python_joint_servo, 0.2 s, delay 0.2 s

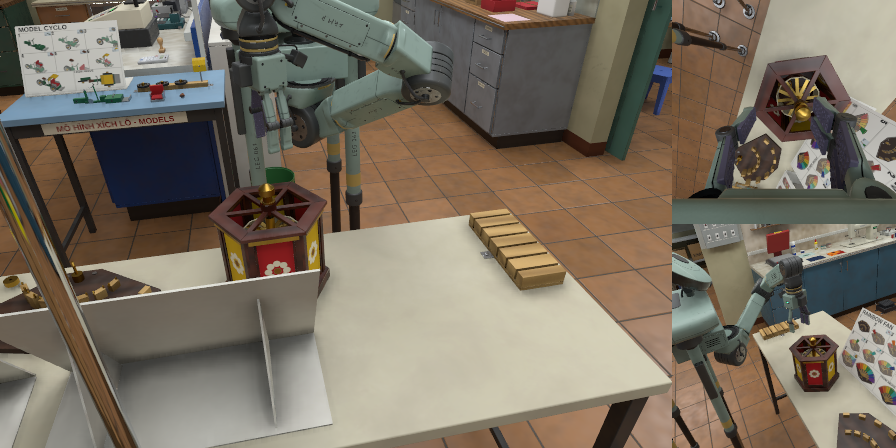R joints -41 113 49 111 49 115 161, 520 -126 311, 0 0 -100, 94 35 0, 70. Torso joints 601. Base. Camera 1348 -186 644, -82 18 -54, 23 97 -3
arm.servo_j([-0.712, 1.979, 0.847, 1.939, 0.862, 2.007, 2.808])
arm.gripper.move(0.070)
torso.move(0.601)
base.move(0.000, 0.000, 0.000)

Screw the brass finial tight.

finish()
